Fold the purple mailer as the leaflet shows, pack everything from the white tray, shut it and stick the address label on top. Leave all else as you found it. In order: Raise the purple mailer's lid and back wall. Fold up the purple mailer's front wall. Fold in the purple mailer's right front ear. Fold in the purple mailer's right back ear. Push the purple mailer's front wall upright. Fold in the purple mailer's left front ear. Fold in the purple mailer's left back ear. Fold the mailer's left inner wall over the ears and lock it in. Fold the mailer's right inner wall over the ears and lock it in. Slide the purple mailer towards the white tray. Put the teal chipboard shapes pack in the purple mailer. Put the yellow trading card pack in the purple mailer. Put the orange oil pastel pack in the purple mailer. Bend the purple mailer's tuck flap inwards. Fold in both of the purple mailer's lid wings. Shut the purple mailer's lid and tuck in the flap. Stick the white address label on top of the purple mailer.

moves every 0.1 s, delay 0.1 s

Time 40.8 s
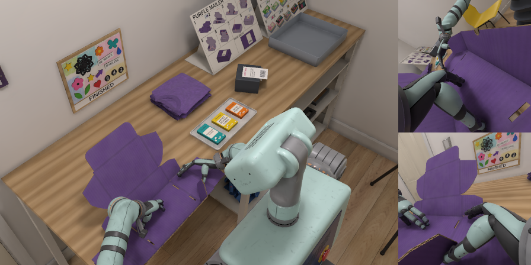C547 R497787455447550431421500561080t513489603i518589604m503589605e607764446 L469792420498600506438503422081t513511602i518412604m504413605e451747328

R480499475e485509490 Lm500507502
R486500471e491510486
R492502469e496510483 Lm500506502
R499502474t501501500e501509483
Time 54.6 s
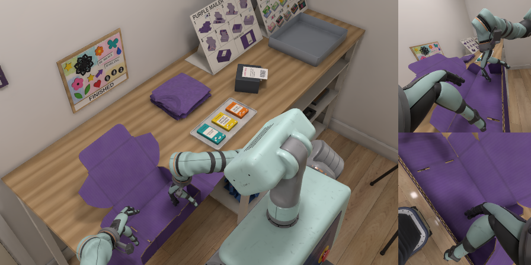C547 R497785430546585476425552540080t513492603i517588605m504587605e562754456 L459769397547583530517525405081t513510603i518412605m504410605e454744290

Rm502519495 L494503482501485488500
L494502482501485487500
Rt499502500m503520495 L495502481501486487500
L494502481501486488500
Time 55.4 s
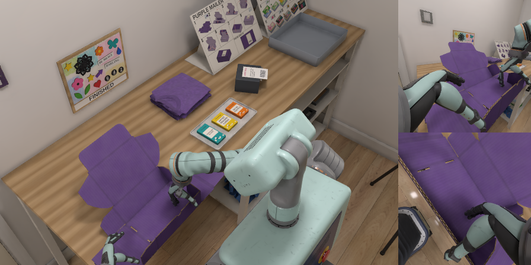C547 R497785430546585476425552540080t513492603i517588605m503588605e562754456 L455775382556561556564512424081t513510603i518412605m504410605e469745271

Rt500502500m503522494 L501531492501486488500
Rm503523494 L501532493501486488500
L503526499500489490500
Rt500502500m503523493 L506513509e510513507
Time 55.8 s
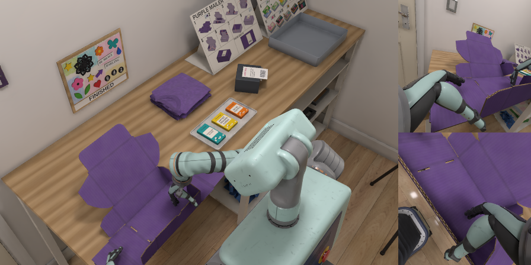C547 R497785430546585476425552541080t513493603i517588605m503588606e562754456 L456787380553550568578501438081t513510603i518412605m504410605e479752270

L507505516
Rm503524493 L507503518
L500501519
Rm503525492 L488498522500499500500
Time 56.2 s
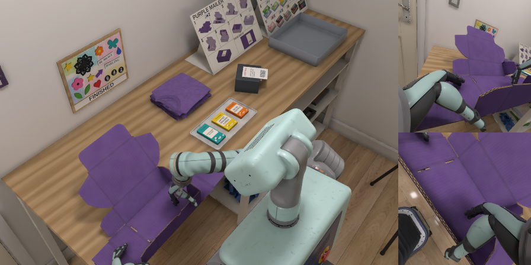C547 R497785430546585476425552541080t513494603i517588605m504588606e562754456 L458789387553550568579500438081t513511603i518412605m504410605e479757275

L483496526
L487495530
Rm502525492 L495495532
Rm502526492 L503496532
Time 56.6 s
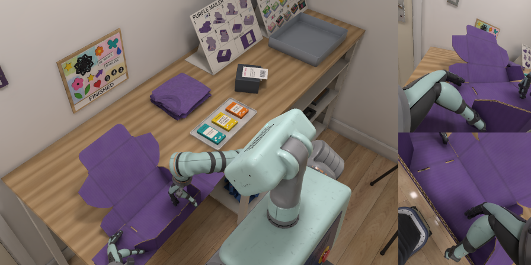C547 R497785430546585476425552541080t513494603i517588605m504588606e562754456 L453787399553550569579500439081t511511602i518412605m504410605e475761287

Rm502526491 L511497530t502499501
L517498528
Rt500500501m503527491 L522500524t503499500
L526502519t503498500
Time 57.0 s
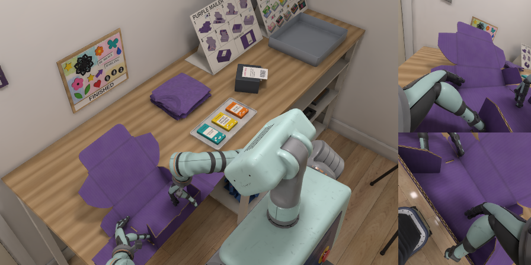C547 R497785430546585476425552540080t513494603i517588605m503588605e562754456 L460787411553550569579500439081t512510603i518412605m504410605e479767297

Rm503527491 L526503511t502499499
Rm503527490 L521503504t503501499
Rt500502500 L513502500
Rm502527490 Lt502502500
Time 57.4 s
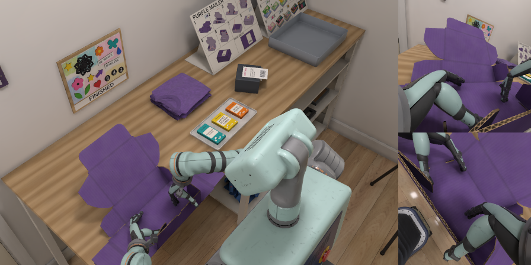C547 R497785430546585476425552540080t513492603i517588605m504589605e562754456 L470788414552550569579501439081t515509603i518412605m504410605e487771299

Rm502527490 Lt500502500
L499500501t499501500
Rt500502500 Lt498501500
hold
Lt498500500
Lt498499500
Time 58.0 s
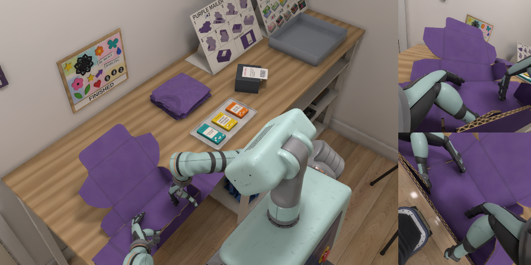C547 R497785430546585476425552540080t514494603i517588605m504589605e562754456 L470788414552550569579500439081t514510603i518412605m504410605e487772299

Lt498498500
L499501501t499498501
Lt499498501
L499500501
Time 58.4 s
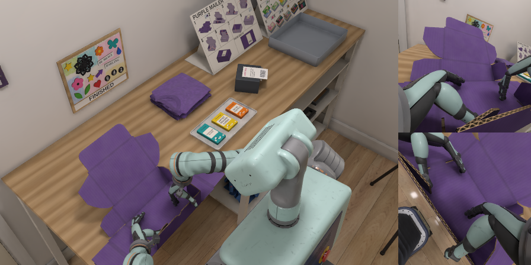C547 R497785430546585476425552540080t514494603i517588605m504589605e562754456 L470788414553550569579500439081t513507604i518412605m504410605e487772299

Rt499501501
Rm502527491
Lt501501499
Lt501502499
Rt499502500 Lt501503499
